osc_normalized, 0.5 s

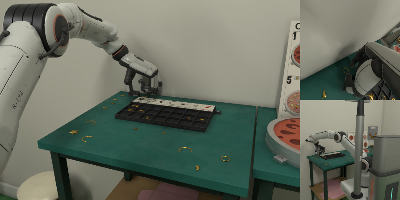R 812 229 857, 5 3 -100, 64 -77 1, 11, tips 24 44 155, 25 90 156, 9 62 105, -14 57 94, -31 56 84. Base. Camera 16 -345 1198, 78 53 -34, 56 -83 -2

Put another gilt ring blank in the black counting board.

[0.069, 0.021, -0.067, 0.000, 0.000, 0.000, 0.84, 0.000, 0.000, 0.000, 0.000, 0.000, 0.000, 0.000, 0.000, 0.000, 0.000, 0.000, 0.000, 0.000, 0.000, 0.000, 0.000, 0.000, 0.000]
